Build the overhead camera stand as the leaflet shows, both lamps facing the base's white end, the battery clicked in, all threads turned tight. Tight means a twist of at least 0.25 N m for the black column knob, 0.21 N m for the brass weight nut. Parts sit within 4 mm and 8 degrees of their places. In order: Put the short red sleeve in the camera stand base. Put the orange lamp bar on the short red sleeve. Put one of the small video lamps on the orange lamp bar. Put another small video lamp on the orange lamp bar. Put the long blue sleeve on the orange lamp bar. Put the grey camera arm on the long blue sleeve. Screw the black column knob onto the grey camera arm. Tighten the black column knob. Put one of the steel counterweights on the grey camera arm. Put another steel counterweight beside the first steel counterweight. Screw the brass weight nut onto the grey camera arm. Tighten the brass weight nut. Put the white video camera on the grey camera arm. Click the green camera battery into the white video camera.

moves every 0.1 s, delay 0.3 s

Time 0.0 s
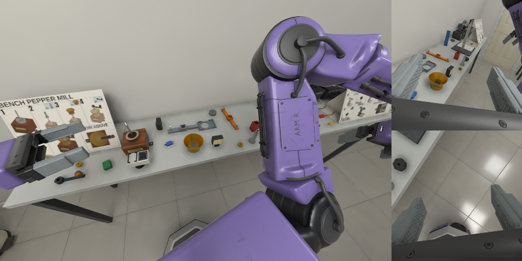C548 R626581309522590538586500449094e536518314 L431555297581507558559492419094e372558183

hold
R500497500 L500497500
R500490500e500491500 L500490500e500491500
R500481500e500482500 L500481500e500482500
R500473500e500474499 L500473500e500474500
R500470500e499472499 L500470500e500472500
R500470500e499472499 L500470500e500472500
R500474500e500473500 L500474500e500474500
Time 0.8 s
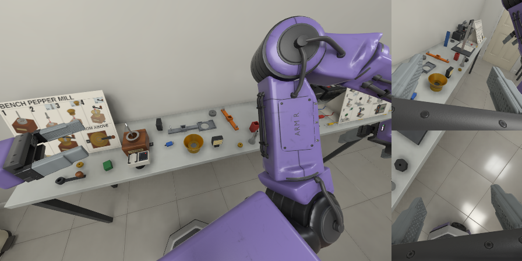C548 R626580309522590538586500449094e536518314 L431555297581507558559491419094e372558183

R500483500e502478502 L500483500e500479499
hold
hold
L500499500
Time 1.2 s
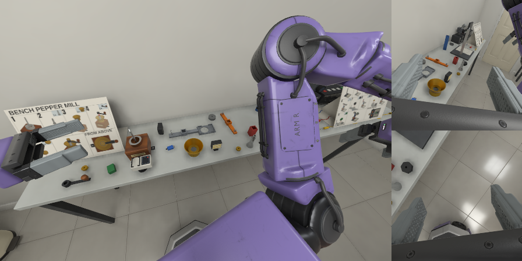C548 R626579309522590538586500449094e536518314 L431554298581507558559492419094e372557183

hold
hold
B499500495
B497500482
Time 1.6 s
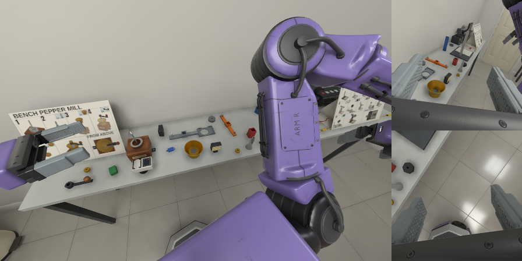C548 R626581309522590538586501449094e536518314 L431556297581507558559492419094e372558183

R501500499 B493500463
R502500498 L502499500 B490500448
L503499500 B489501440
R502500498 B489501441
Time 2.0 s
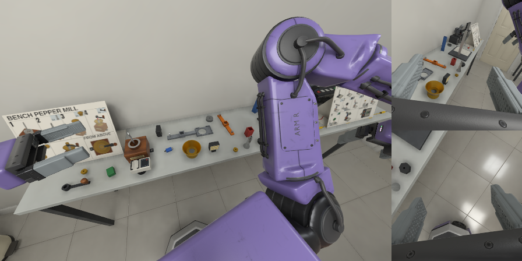C548 R627581309522590538586500449094e535518315 L431556297581507558559491419094e373558181

B491500450
B494500466
R498499501 B497500483
L498500500 B503500488
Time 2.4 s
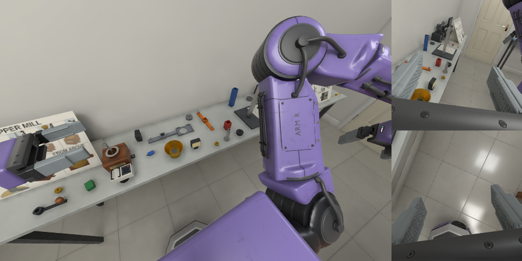C548 R626581309521590538586501449094e534518315 L431555298581507558559492419094e372558181

B511500477
B518499458
B523499445
B525499440
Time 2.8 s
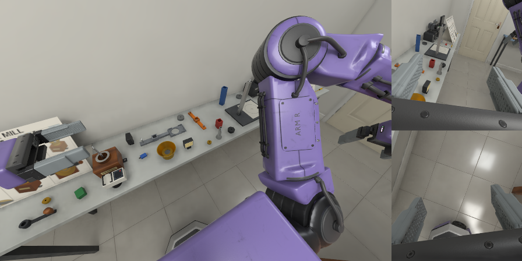C548 R627581309522590538586501449094e536518315 L431555298581507558559492419094e373558182

B525499442
L501500499 B521499450
B515500465
B507500484
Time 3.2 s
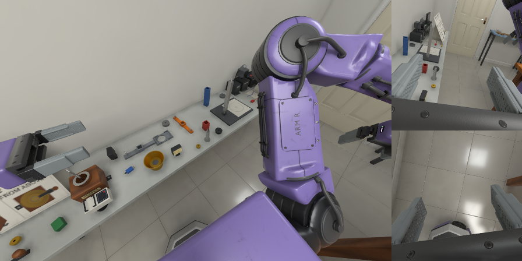C549 R627581309522590538586500449094e535518313 L431556298581507558559491419094e374558178

R500499499 L499499497
L499499496
hold
hold
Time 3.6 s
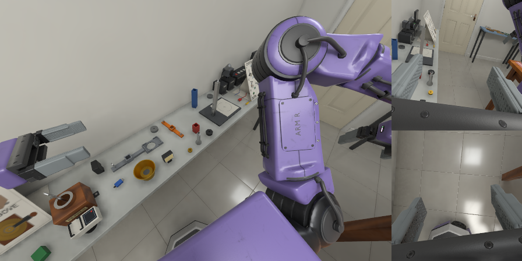C549 R627581308522590538586500449094e536518313 L431556298581507558559491419094e372558182

hold
hold
R500500499
hold
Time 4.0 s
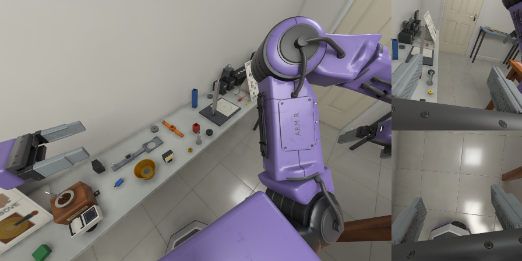C548 R627581309522590538586501449094e536518314 L431556297581507558559492419094e372558183

hold
hold
R495499511501501503494
R489498522502502507483
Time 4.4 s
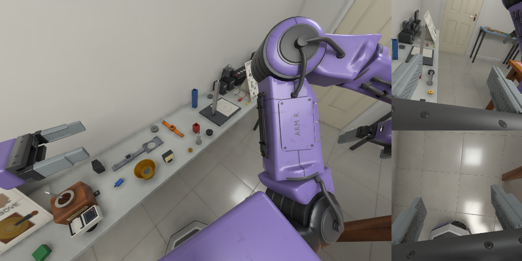C548 R627581309522590538586501449094e536518314 L431556297581507558559492419094e372558183

R481496540503503513500
R474496553504504517487
R468496561504504520500e490508505
R465497563504505522492e491509505
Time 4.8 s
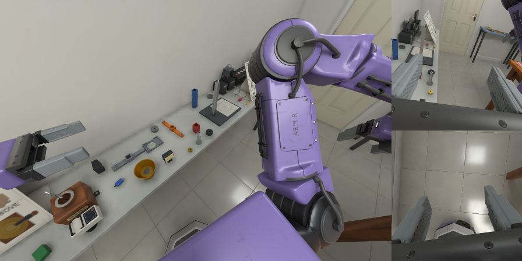C548 R624581313518590539585505448077e535518315 L431556297581507558559492419094e372558183

R461499561504505523500e493508505
R459502557503506524500e494507504
R456504552502506524500e493507504
R454507547501507524500e493508504
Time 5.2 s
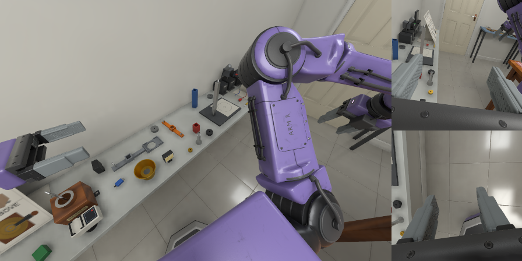C548 R614579333499591542579527444056e531521316 L431556297581507558559492419094e372558183

R453509542500507524500e492508504
R452512538500507524500e491509504
R451512534499507524500e490509503
R450513530498507524500e489510503
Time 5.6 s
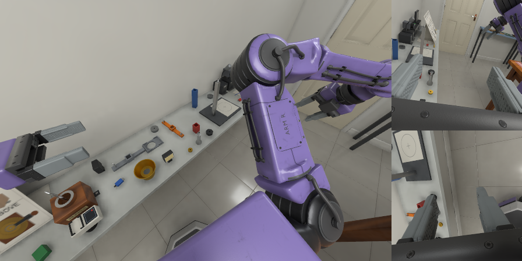C548 R599581351478587544564547439056e528524318 L431556297581507558559492419094e372558183

R450512527497507524500e488510503
R451511524497507524500
R451510522496508523500
R452510519495508523500
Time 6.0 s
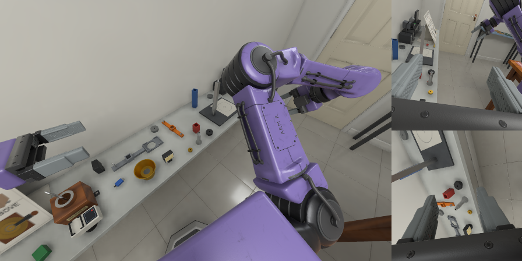C548 R582586362458579545543561433056e525528319 L431556297581507558559492419094e372558183

R452509516494507523500
R452508513494507523500e484512499
R452507512494507523500e484510497
R453506511493508522500e486504494
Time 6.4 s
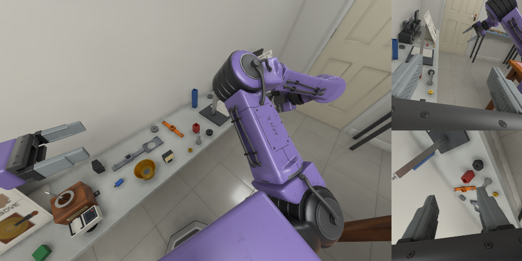C548 R565590370442568546519566427056e520531319 L431556297581507558559492419094e372558183

R454505510493507522500e489499492
R455504509492507522500e492494491
R457504507492507522500e496491490
R458502507492507522500e499487490
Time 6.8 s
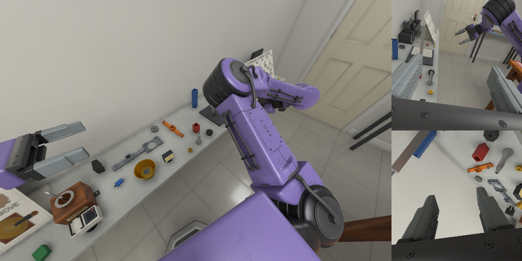C548 R549592374430554547495561421056e515534318 L431556297581507558559492419094e372558183

R460501506492507522500e499489490
R461500506491507522500e499490491
R462500505491507522500e502488492
R463498504490506521500e505486492
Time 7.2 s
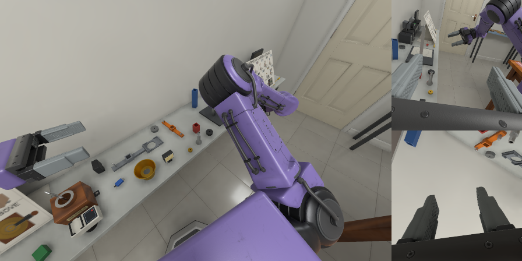C548 R534593377422539548474550417056e512532315 L431556297581507558559492419094e372558183

R464498503490506521500e506487493
R466498502490506521500e507488494
R466497503490506521500e503492495
R467497503490506521500e505492496
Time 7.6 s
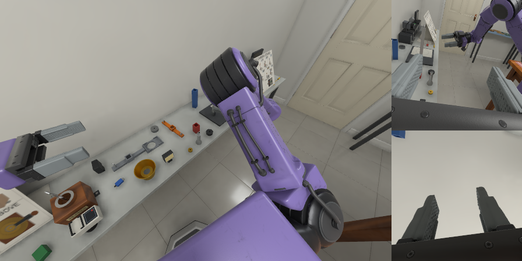C548 R521593379418524551457531415056e513528312 L431556297581507558559492419094e372558183

R468497503490506521500e508492498
R470497503490506521500e507494498
R472496503490506522500
R474495503490506522500
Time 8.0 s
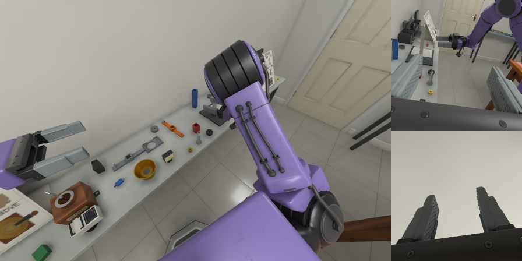C548 R509592380417510555445508417056e514525310 L431556297581507558559492419094e372558183

R475495503490506521500
R477496503490506521500
R479496502490505521500
R480495502490505522500
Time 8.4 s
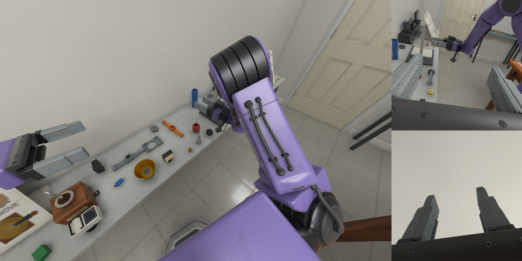C548 R499591381421495561440483421056e516523310 L431555297581507558559492419094e372558183

R481495503490505521500
R483495503491505520500
R488497502494504514500
R494498501
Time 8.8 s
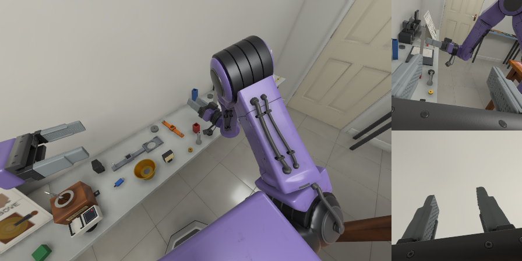C548 R491589382428484567443459429056e517523310 L431555297581507558559492419094e372558183

hold
hold
hold
R495498501496501507500
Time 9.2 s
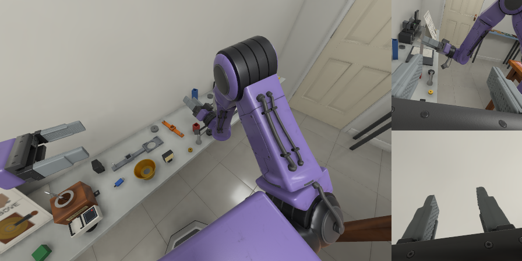C548 R488588382434478572447446435056e518523311 L431555297581507558559492419094e373558183

R489497502493503515500
R486497503491505520500
R485498504491506521500
R487498504491506521500
R489498504491506522500
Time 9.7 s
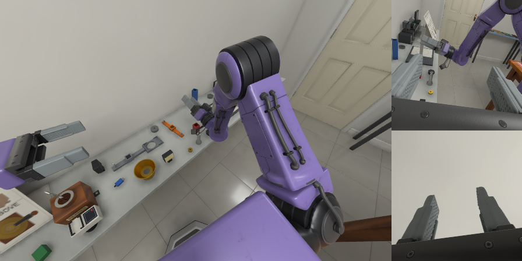C548 R485588383438475574452437438056e519523312 L431555297581507558559492419094e372558183

R491499504491506522500
R493499504491506522500
R494500504492506522500
R495501504492506522500
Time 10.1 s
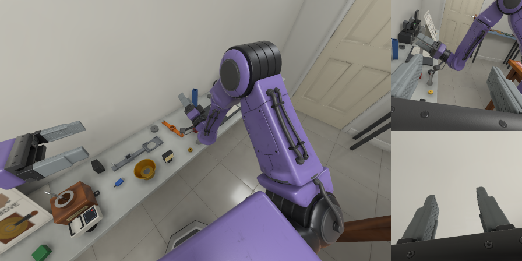C548 R481587384451469581466421449056e522524315 L431555297581507558559492419094e372558183

R496502504492506522500
R497502504492506522500
R497502504492506522500
R497503504492506522500
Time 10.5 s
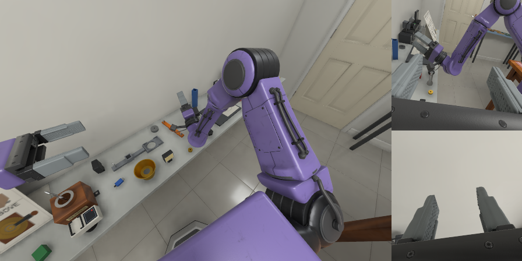C548 R479587386465467588485410460056e525527319 L431555297581507558559492419094e372558183

R497504504492506522500
R499505504493507522500
R500506503493507522500
R501507503493508522500
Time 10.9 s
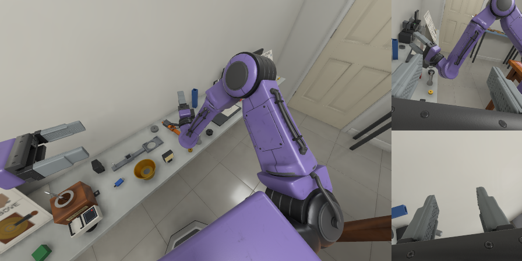C548 R478588387481468593507405469056e527531322 L431555297581507558559492419094e372558183

R501508503494508522500
R502510503494508522500
R503511502494509522500
R504512502494509522500
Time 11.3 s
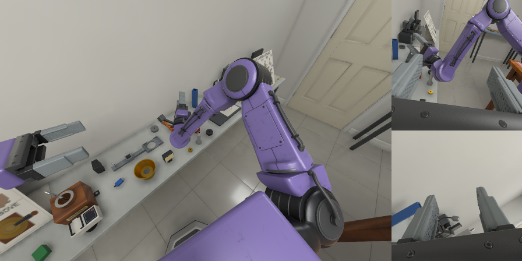C548 R478590388497474596530408476056e528536325 L431555297581507558559492419094e372558183

R505513502495510521500
R505514501495510521500
R505514501495510521500
R505515501495510522500
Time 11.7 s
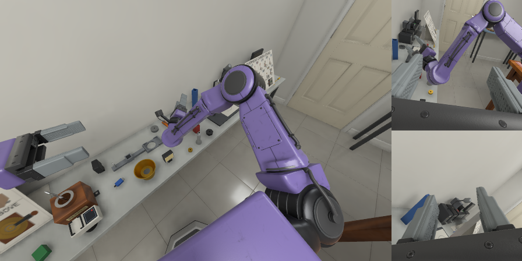C548 R479594389513482597551417478056e527541328 L431555297581507558559492419094e372558183

R506516501495510522500
R506517501495510521500
R506518500495511521500
R506519499495511521500
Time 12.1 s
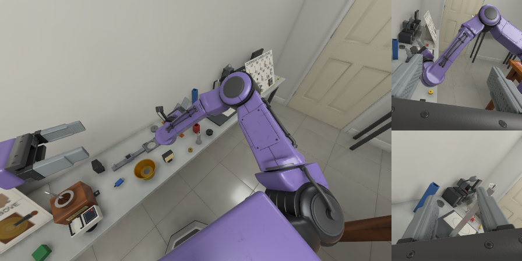C548 R480599390528493596567431475056e527546330 L431555297581507558559492419094e372558183

R505521498495512520500
R505522498496513520500
R506524498496513520500
R506526497496514520500
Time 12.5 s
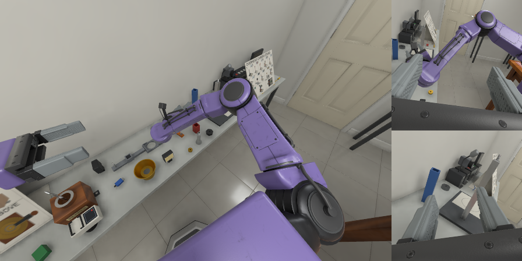C548 R482605390540507591579448469056e528552332 L431555297581507558559492419094e372558183

R506528496496514519500
R506529495496515519500
R506530495496515518500
R506530495496515519500
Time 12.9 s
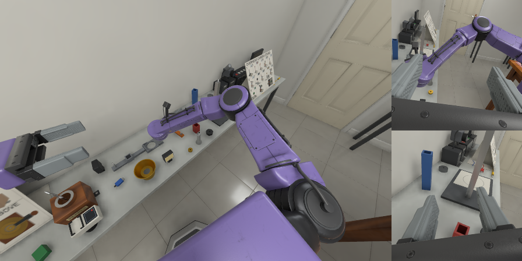C548 R484614389551523583584465458056e529559334 L431555297581507558559492419094e372558183

R505530495496515519500
R505530495496515519500
R505530495496515518500
R504528495496514518500
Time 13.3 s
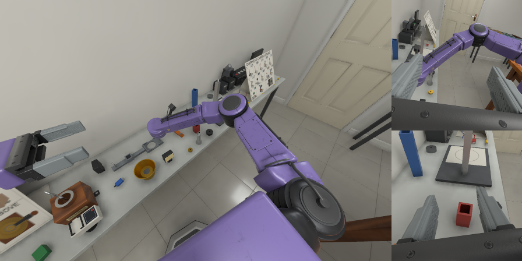C548 R486624387558538572581482444056e529567335 L431555297581507558559492419094e372558183

R503524495497512515500
R503518497498509512500
R502511498499506507500
hold
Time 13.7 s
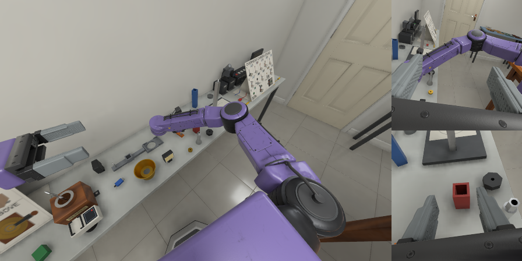C548 R487635385560556558571496430056e532576335 L431555297581507558559492419094e372558183

hold
hold
R503506503
R508513507
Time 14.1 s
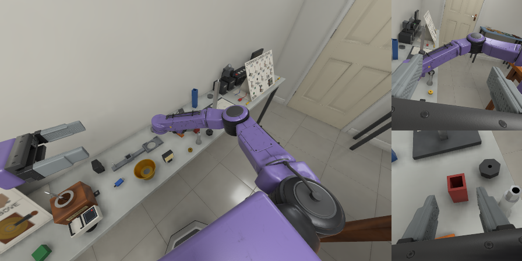C548 R488638385559560554567500426056e533578335 L431555297581507558559492419094e372558183

R514522512
R517526515
R519526517
R519523517
R519520516
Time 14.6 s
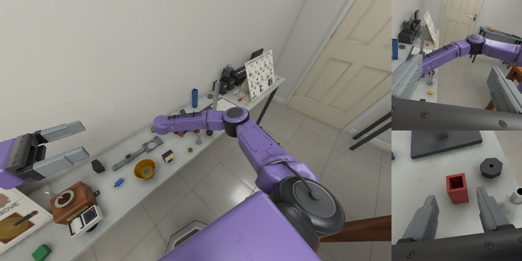C548 R490641387559560554567500426056e534581335 L431555297581507558559492419094e372558183

R518518515500500500500
R516515513
R511512511
R507507506
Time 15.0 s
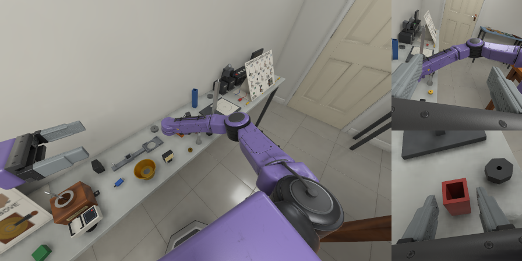C548 R496650392559560554567500426056e537586334 L431555297581507558559492419094e372558183

R503503503
hold
R500500500500500500460
R500500500500500500460
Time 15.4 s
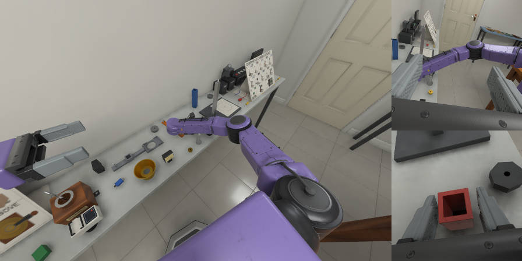C548 R501654396559560554567500426056e538589334 L431555297581507558559492419094e372558183

R500500500500500500460
hold
hold
hold
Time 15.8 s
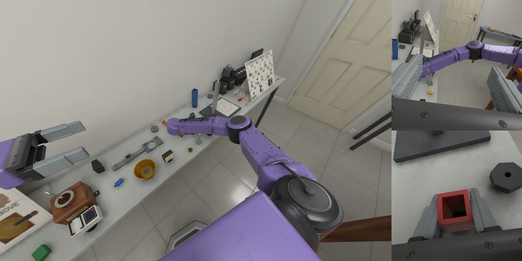C548 R501654397559560554567500426038e539589334 L431555297581507558559492419094e372558183

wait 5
R501495500
R501488500
R500479500e506491503
R500474500
R500474500
R500478500
R500487500
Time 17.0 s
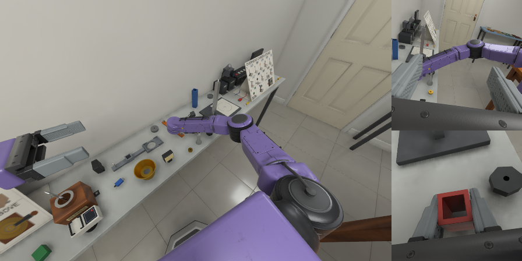C548 R501651397559560554567500426038e540587335 L431555297581507558559492419094e372558183

R500494500
hold
hold
R503495501500497500500
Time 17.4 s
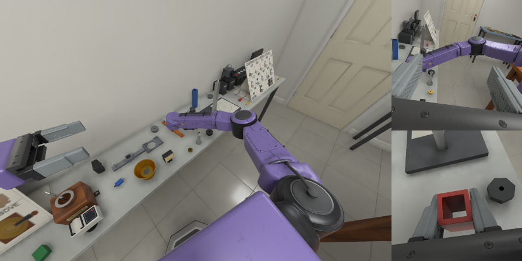C548 R501644397559560554567500426038e542584336 L431556297581507558559492419094e372558183

R506489503500493500500
R511480506500487500500
R515474508500482500500
R518469509500479500500
